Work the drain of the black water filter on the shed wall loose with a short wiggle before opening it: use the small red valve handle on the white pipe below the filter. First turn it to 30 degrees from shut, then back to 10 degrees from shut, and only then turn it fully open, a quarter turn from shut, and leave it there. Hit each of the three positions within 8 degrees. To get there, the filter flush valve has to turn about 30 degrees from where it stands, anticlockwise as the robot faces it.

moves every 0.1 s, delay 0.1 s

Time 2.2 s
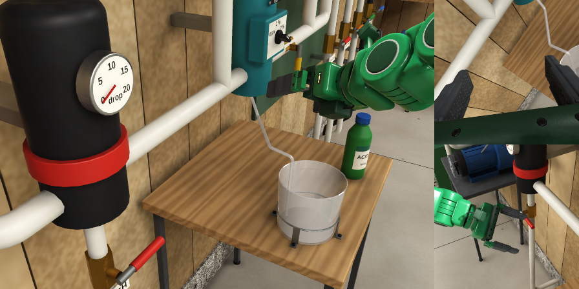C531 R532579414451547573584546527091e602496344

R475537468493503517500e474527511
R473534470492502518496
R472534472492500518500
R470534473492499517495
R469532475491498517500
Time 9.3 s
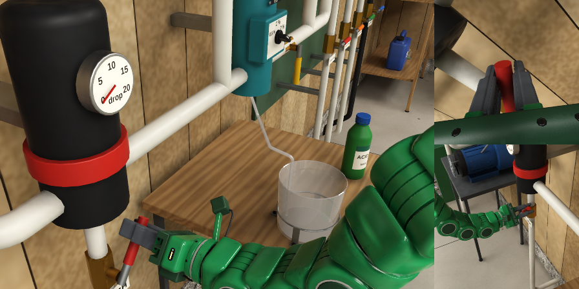C531 R463619381414500550542556572021e554562329

R494495491516500490500e498496496
R493496490516500490500
R493497490517499490500
R493498489517499490500
R493499490517500490500
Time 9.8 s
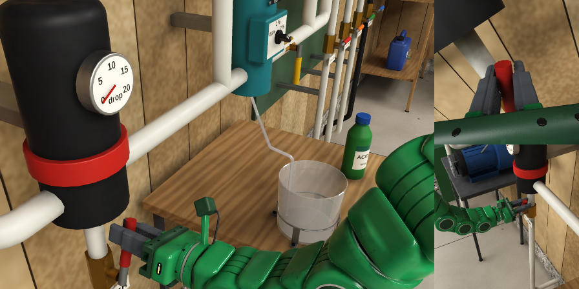C531 R460616376414500550549526584021e553560326

R493500490517500490500
R493501490516499490500
R494502491514499491500
R496503495509500494500
hold
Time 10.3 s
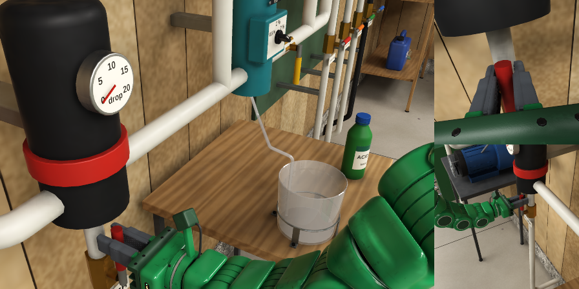C531 R457615371414500550550498586021e553561323

hold
R499503501502499499521
hold
R500500501
hold
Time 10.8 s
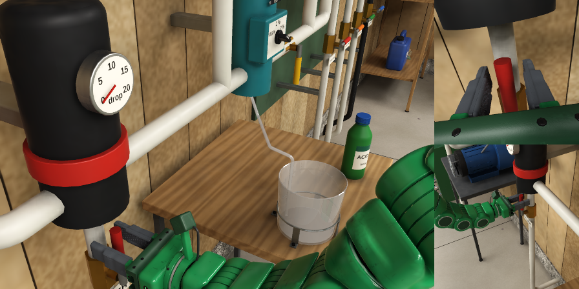C531 R457616371413500550550496587042e553561323

R502499499500500500524
R509499495
R518500490500500500530
R528500484e514494475
R534499478500501500515e518493468
